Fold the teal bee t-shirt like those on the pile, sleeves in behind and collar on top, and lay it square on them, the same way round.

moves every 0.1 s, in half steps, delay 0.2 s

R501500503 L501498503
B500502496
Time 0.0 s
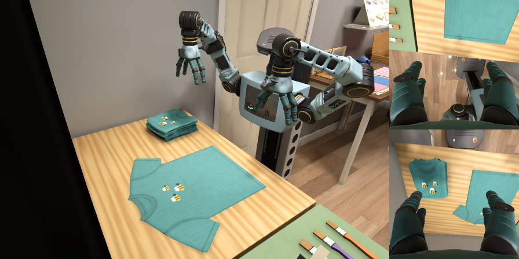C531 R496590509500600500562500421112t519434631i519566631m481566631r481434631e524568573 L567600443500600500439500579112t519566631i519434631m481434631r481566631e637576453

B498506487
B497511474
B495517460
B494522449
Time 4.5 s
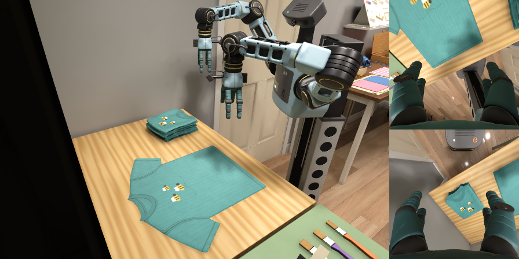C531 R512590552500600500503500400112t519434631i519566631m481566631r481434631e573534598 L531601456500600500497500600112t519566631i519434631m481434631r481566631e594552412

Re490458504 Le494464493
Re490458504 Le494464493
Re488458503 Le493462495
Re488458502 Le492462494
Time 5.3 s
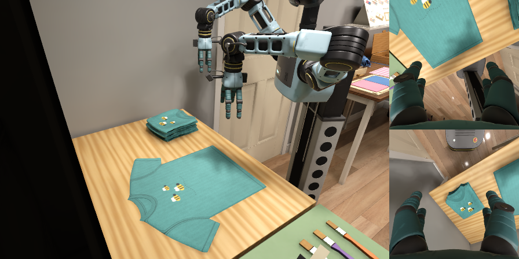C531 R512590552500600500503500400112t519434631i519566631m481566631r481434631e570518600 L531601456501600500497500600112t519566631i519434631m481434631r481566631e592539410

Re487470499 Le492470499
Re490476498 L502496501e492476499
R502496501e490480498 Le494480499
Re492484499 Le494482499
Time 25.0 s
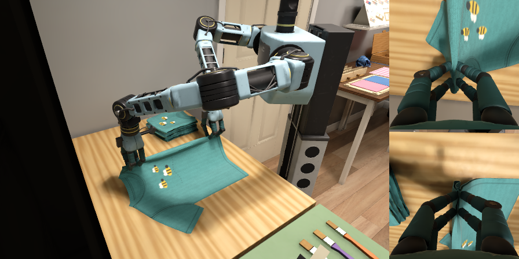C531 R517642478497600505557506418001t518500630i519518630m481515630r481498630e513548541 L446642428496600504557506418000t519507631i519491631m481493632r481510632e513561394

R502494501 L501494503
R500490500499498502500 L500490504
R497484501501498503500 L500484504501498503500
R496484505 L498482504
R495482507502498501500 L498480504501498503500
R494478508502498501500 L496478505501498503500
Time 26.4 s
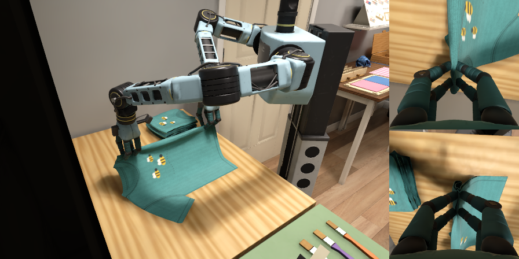C531 R511629482493599509560512421001t518500630i519517630m481515630r481498630e514540546 L442630429491599508560511421000t518507631i519491631m481493632r481509632e514556393

R474452521507494505500 L485450509506494507500
R473450523507494505500 L485450511506494507500
R472452525508494506500 L483450510506494507500
R472452525508494506500 L483452510506494507500
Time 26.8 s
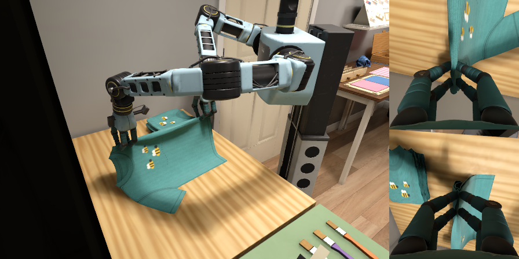C531 R507622485490599512562516423001t518500630i519517630m481515630r481498630e516537549 L439622431488599511562516423000t518507631i519491631m481493632r481509632e515553393

R469452526508494508500 L482452512506494507500
R469452526508494508500 L482452512506492507500
R469452528508494508500 L482450512505492509500
R467452527508494508500 L484450513507492509500
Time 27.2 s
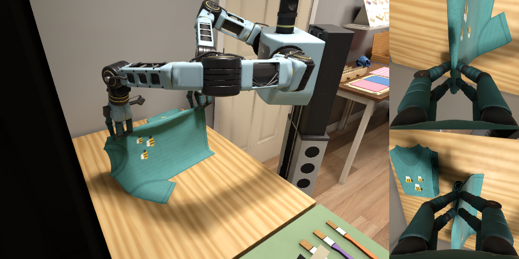C531 R501612490485598516565522427001t519500630i519517630m481515630r481498630e518532553 L435613432483598514564522427000t518507631i519491631m481493632r481509632e514551394

R467452527508494508500 L484450513507492509500
R467452527508494508500 L481450514507492509500
R466452529508492508500 L481450514505492509500e496482516
R465452531509492508500e515478511 L481452514505492509500e496482516
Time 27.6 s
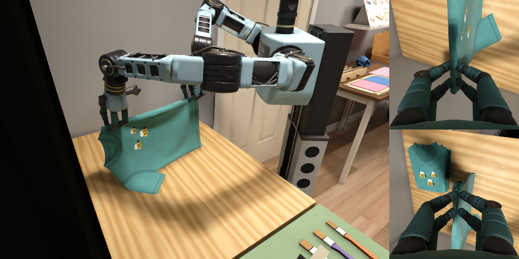C531 R495605494481596519566527430001t519500630i519517630m481514630r481498630e520529555 L432605434478596517566527430000t518507631i519491631m481493632r481509632e515549394

R464452533509492508500 L480452516507492509500e496482516
R463452530509492508500 L480450516506492511500
R463452530509492510500 L480450516506492511500
R461452531507492509500 L480450516506492511500
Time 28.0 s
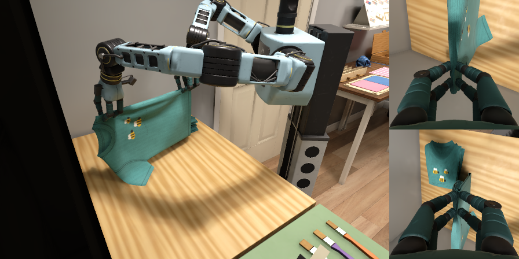C531 R488596499476594523568533435001t519500630i519517630m481514630r481498630e522526558 L428597437472594519568533435000t518507631i519491631m481493632r481509632e514546396

R462452534507492509500 L480452516507492509500
R463454532507492509500 L482454516507492509500
R465456531509494510500 L482456516506492511500
R469462528507494509500 L485460515506492511500
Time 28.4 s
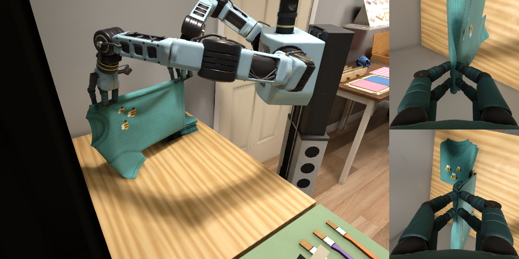C531 R480587505469591526569541441001t519500630i519517630m481514630r481498630e525522561 L423587439465591521569541440000t518507631i519490631m481493632r481509632e513543399

R472466525508494508500 L486464513505492509500
R475470522506494507500 L488470512503494508500
R479474519504496506500 L489474511504494506500
R484478517502496505500 L492478509502496505500
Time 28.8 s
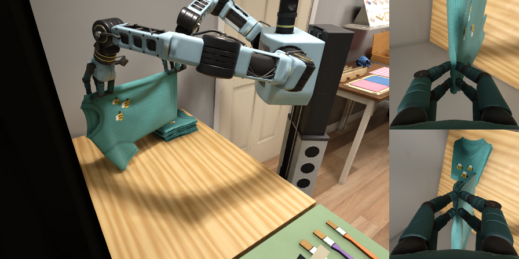C531 R474581509464589528569546445001t519500630i519517630m481514630r481498630e526521563 L420581441459588522569546444000t518507631i519490631m481493632r481509632e513542400

R488484512503498503500 L495482507502496505500
R492488509503498503500 L498486506
L501492503501498503500
R501496503501498503500
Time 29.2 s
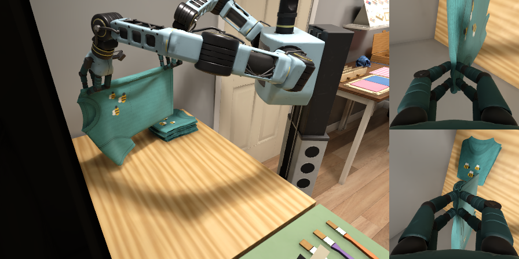C531 R470577512461587529569549447001t519500630i519517630m481514630r481498630e527520564 L417577443456587523569549447000t518507631i519490631m481493632r481509632e513541402

L504498502
R504498502
hold
hold
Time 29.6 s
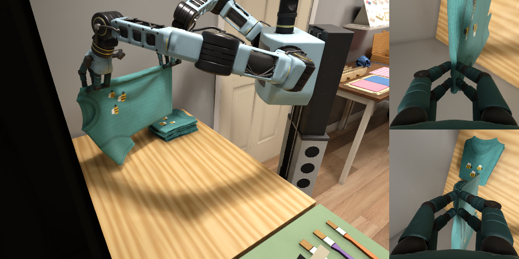C531 R470576513460586530569550448001t519500630i519517630m481514630r481498630e527520564 L417576443455586523569550448000t518507631i519490631m481493632r481509632e513541402

hold
hold
hold
hold
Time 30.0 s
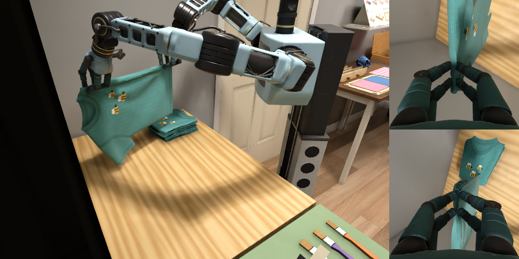C531 R470576513460586530569550448001t519500630i519517630m481514630r481498630e527520564 L417576443455586523569550448000t518507631i519490631m481493632r481509632e513541402

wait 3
R498500504 L501498503
R495500507500502500500 L498498504501500498500
R491500511 L492500508
R487502514 L488502512
R483506519 L483506519
R481512518 L481510518
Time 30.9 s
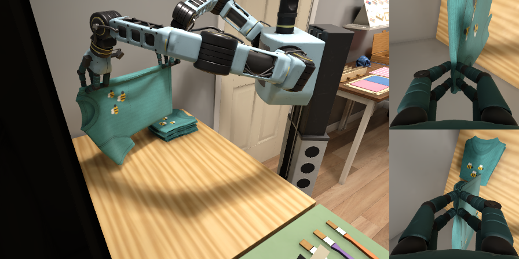C531 R468576514460587530569550448001t519500630i519517630m481514630r481498630e527521564 L416576444456587523570550448000t518507631i519490631m481493632r481509632e512541403

R487522514 L487520514
R498530504 L500530504
R517530492 L517530490e509506473
R533522479 L532522477e517500455
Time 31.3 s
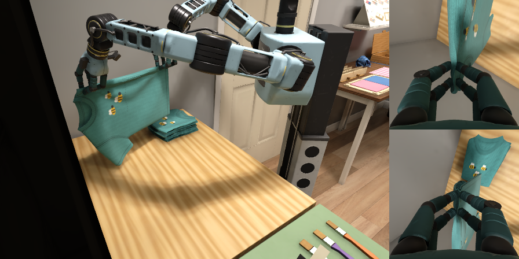C531 R465579516460587530569550448001t519500630i519517630m481514630r481498630e526522565 L413579447456587523570549448000t518507631i519490631m481493632r481509632e509542409

R543514471 L543514471e525496446
R546510468 L547512470
R544512469 L546512469
R542516472 L543514471500500500500
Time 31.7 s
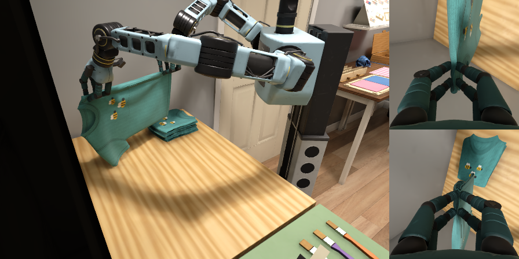C531 R471584512460586530569550448001t519500630i519517630m481514630r481498630e526522563 L419584442455586523569550448000t518507631i519490631m481493632r481509632e514542398

R541518474 L543518471
R542522472499500497500 L542520472
R540522472497500497500 L541522474
R540524473497500497500e495502481 L540524473501500498500
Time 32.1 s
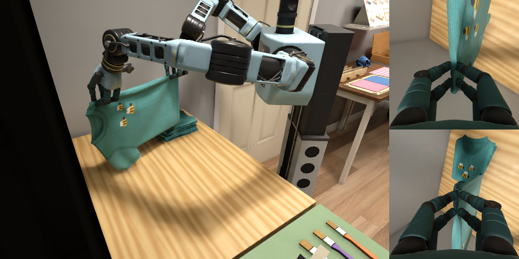C531 R478587506460586530569550448001t519500630i519517630m481514630r481498630e525522560 L426587437455586523569550448000t518507631i519490631m481493632r481509632e520544389

R539528475496498494500e494502482 L537526474
R538530477496500494500 L537528474500502496500
R535530478496500494500 L538530477
R535532478496500494500 L536532476
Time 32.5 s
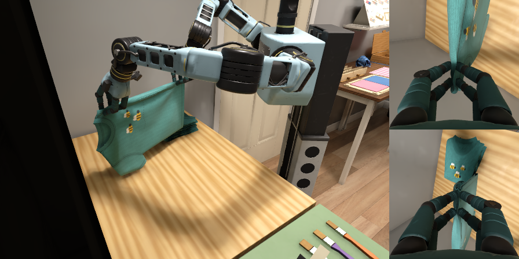C531 R484591502462588529570548447001t519500630i519517630m481514630r481498630e524522558 L432591432455586523569550448000t518507631i519490631m481493632r481509632e523545384

R534532477496500494500 L535532478501500498500
R534534477495500496500 L535532478501500498500
R533534479495500496500 L533534479
R533536479495500496500 L533536479499500497500
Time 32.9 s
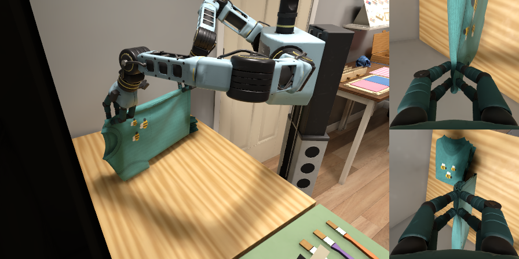C531 R490597497465590527572544446001t519500630i519517630m481514630r481498630e523524555 L438597428457587523570549448000t518507631i519490631m481493632r481509632e528548379

R533536479496500494500 L533536479500500496500
R533536479496500494500 L534534477
R533536479496498494500 L533534479501502498500
R533536479495498496500 L533536479501502498500
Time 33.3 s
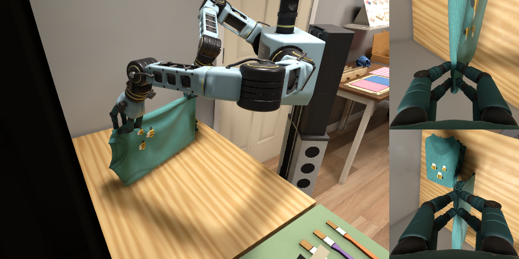C531 R495604493468591525573541445001t519500630i519517630m481514630r481498630e521526551 L443604424458588523570548448000t518507631i519490631m481493632r481509632e533551374

R533536479495500496500 L533536479e527508483
R533536479495500496500 L533536479499500497500
R532536481496500494500 L533534479
R532538481496500494500 L533536479499500497500
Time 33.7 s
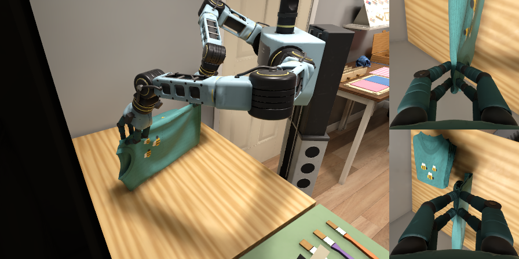C531 R501610489470593523574537444001t519500630i519517630m481514630r481498630e519529548 L449610420459588524570547447000t518507631i519490631m481493632r481509632e538554371

R532536481495500496500 L533536479
R533538479495500496500 L533538479502502496500
R533538479495500496500 L533538479
R530538480496500494500 L530536480
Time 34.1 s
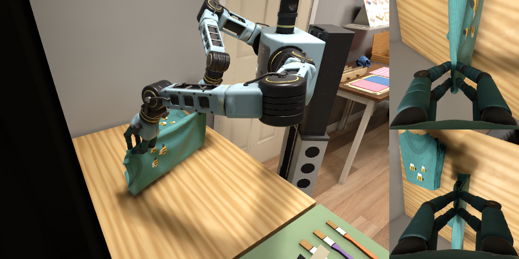C531 R507618485473594520575533443001t519500630i519517630m481514630r481498630e518533543 L455618415460589524571546447000t518507631i519490631m481493632r481509632e544557367

R530538480 L530536480499500497500
R530536480495500496500 L530536480
R532536481495498496500 L532538481499500497500
R532536481495500496500 L533538479
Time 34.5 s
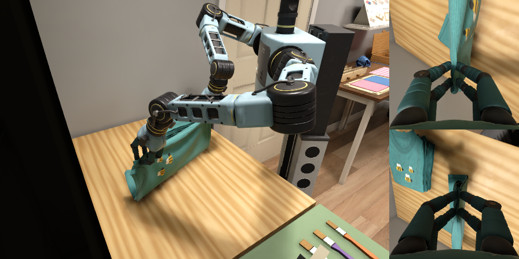C531 R511624481476595519576531442001t519500630i519517630m481514630r481498630e517536539 L459624412462589525571545447000t518507631i519490631m481493632r481509632e547559366

R532538481496500494500 L533538479501500498500
R530538480496500494500 L533536479
R530538480 L530536480501500498500
R530538480495500496500 L530536480
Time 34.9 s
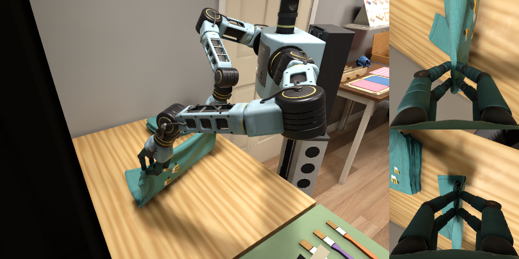C531 R517631477479596517577527442001t519500630i519517630m481514630r481498630e516540535 L465631408463589525572545447000t518507631i519490631m481493632r481509632e552561364

R532538481495500496500 L530538480499502497500
R530538480495500496500e497536481 L530538480
R530538480495498496500e494548489 L530538480
R530538480495500496500e492562492 L530538480501500498500
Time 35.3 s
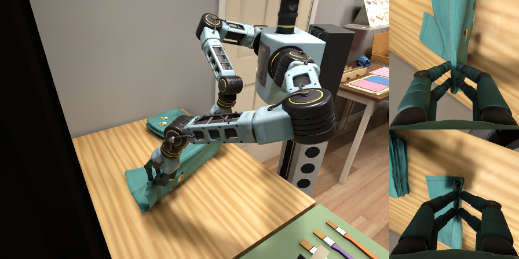C531 R522638473481597515577524441001t519500629i519517630m481514630r481498630e516545530 L470638404464590525572544446000t518507631i519490631m481493632r481509632e556562363

R530538480495500496500e493564495 L530538480
R530538480495500496500e496568494 L532538481501500498500
R530538480495500496500e501570494 L532538481499500497500
R530538480495500496500e503566493 L533536479
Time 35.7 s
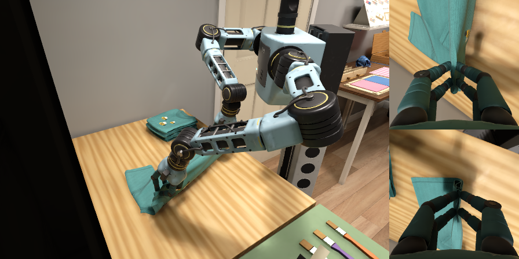C531 R527645469484598512578520441001t519500629i519517630m481514630r481498630e515555528 L475645400465590525572543446000t518507631i519490631m481493632r481509632e560564362

R532538481495500496500e507570494 L531536478499500497500
R533536479497498497500e510566491 L531534478
R533534479e514564487 L531534478
R531532478498500499500e517560486 L533532479
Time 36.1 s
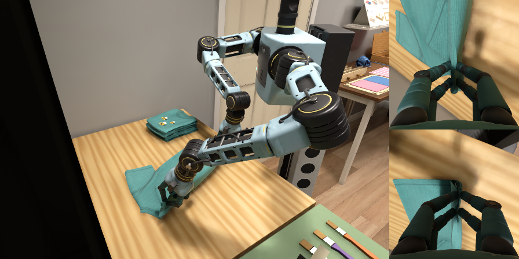C531 R532652466487599510578517440001t519500629i519517630m481514630r481498630e515567526 L480652396466591525573542446000t518507631i519490631m481493632r481509632e562565362

R529528482e517558490 L529526482
R527522483e518554493 L527522483
R523518488e518546494 L523518488
R517514490e516536494 L517514490
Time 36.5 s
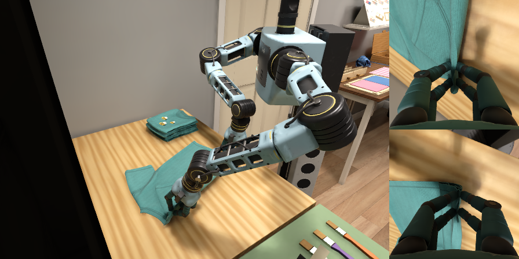C531 R537658462488599510579516440001t519500629i519517630m481514630r481498630e518578524 L485658392466591525573542446000t518507631i519490631m481493632r481509632e565565362

R514510493e512528497 L514510493
R510506496e510522498 L510506496
Re507516499 L507502499
hold
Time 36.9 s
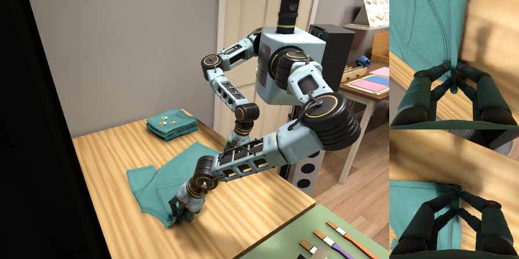C531 R540660460488599509579516440001t519500629i519517630m481514630r481498630e521585523 L488661390466591525573542446000t518507631i519490631m481493632r481509632e566565362

R502500501
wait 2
Rt500517489i500469483m500470483r500526480 Lt500479487i500533478m500533476r500467478
Rt500501497i500482493m500485493r500509493 Lt500493495i500516490m500515489r500484490
Rt500483501i500500499m500503500r500487500 Lt500511499i500494498m500492497r500506498
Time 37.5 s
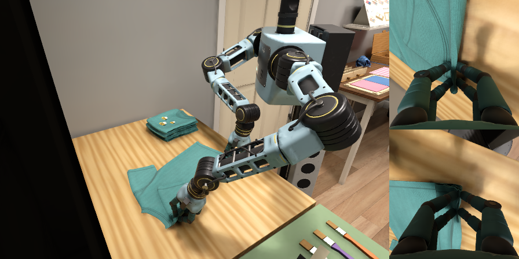C531 R540661459487599509579516440001t519500629i519517630m481514630r481498630e521587523 L488661390466591525573542446000t518507631i519490631m481493632r481509632e567565362

Rt500479502i500507501m500510502r500479502 Lt500517501i500485500m500484499r500515500
Rt500476502i500511502m500512502r500477502 Lt500518501i500483501m500482500r500518501
Rt500486501i500509502r500484502 Lr500514501
Rt500495500m500504500r500493500 Lt500503500i500495500m500494500r500506500
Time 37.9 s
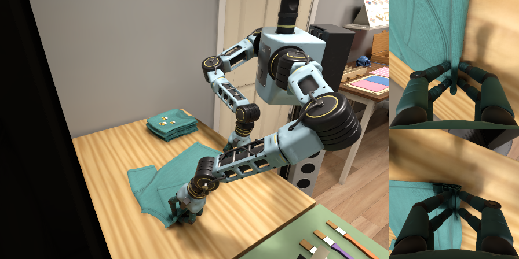C531 R540661459487599509579516440023t519481631i519520630m481520631r481482631e521587524 L488661390466591525573542446024t518521631i519481631m481481631r481519631e567565362

Ri500501500r500499500 Li500499500m500499500r500501500
Lt500499500i500502500m500501500r500498500
Rr500501500 Lt500495499i500509498m500509498r500490498
Lt500491497i500516495m500516495r500484495
Lt500491498m500515496r500485496
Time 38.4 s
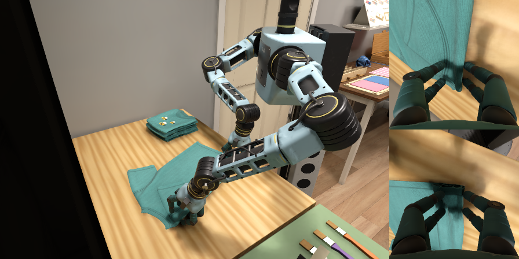C531 R540661459487599509579516440032t519475631i519524631m481524631r481475631e521587524 L488661390466591525573542446030t518524631i519477631m481477630r481523631e567565362

Lt500495499i500508498m500507498r500492498
Lt500499501i500501501m500500501r500499501
Li500497502m500497502r500503502
Li500497502m500497502
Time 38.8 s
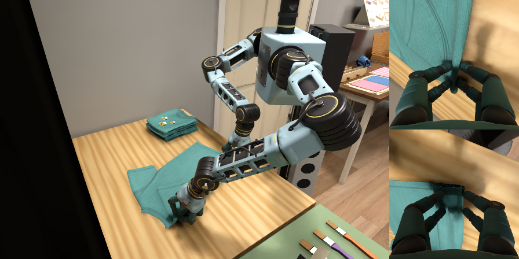C531 R540661459487599509579516440032t519475631i519524631m481524631r481476631e521587524 L488661390466591525573542446012t518516630i519488628m481487628r481512629e567565362

R504496502 L504494502t500501501i500497502m500497502r500503502
R504490500499500497500e500506504 L504490500499502497500i500497502m500497502
R505480498496500494500e502514512 L508480497496502494500r500502501
R508470497494500493500e501516518 L509468495494502493500
R510460496493502491500 L511458494491502490500
R510456496491502490500 L511452494491502490500r500501500
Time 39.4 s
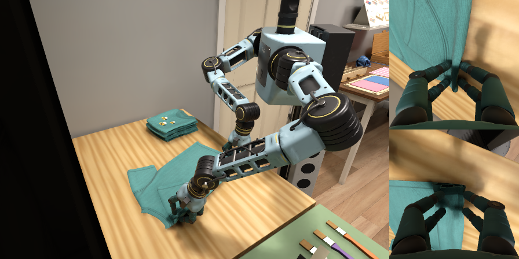C531 R541659459489599509579514440032t519475631i519524631m481524631r481476631e521588524 L489660389468591525573540445016t518517630i519486630m481485630r481514630e568565361

R511454494491502490500 L512452492490502487500t500507501i500491501m500492501r500509501
R511454494491502490500 L511454494492502488500r500509501
R510460496493500491500 L511460494491502490500
R508470497494500493500 L508468497494502493500m500496500
